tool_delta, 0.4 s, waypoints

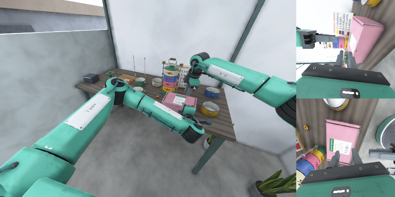R 256 351 543, -1 99 14, -9 14 -99, 40. L 213 394 453, 14 16 98, -11 98 -14, 16. Base. Camera 537, 0 60 80, 100 0 0

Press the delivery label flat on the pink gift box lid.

R520503469500500500500 L500500500 B500500500
